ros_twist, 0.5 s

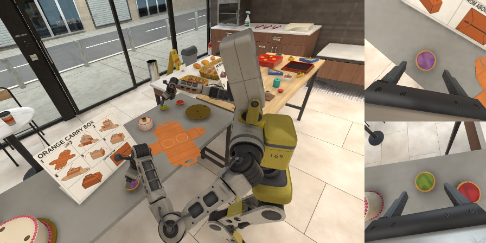R 630 -447 88, 48 -19 -86, -38 -93 0, 92. L 530 232 91, 43 1 -90, 2 -100 0, 92. Base. Camera 89 633 781, 30 -74 -60, -95 -30 -10

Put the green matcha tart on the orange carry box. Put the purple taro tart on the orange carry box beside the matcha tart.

right_twist: {linear: {x: 0.013, y: -0.003, z: -0.021}, angular: {x: 0.00, y: 0.00, z: 0.00}}
right_gripper: {position: 0.092}
left_twist: {linear: {x: 0.009, y: 0.000, z: -0.021}, angular: {x: 0.00, y: 0.00, z: 0.00}}
left_gripper: {position: 0.092}
cmd_vel: {linear: {x: 0.000, y: 0.000}, angular: {z: 0.000}}
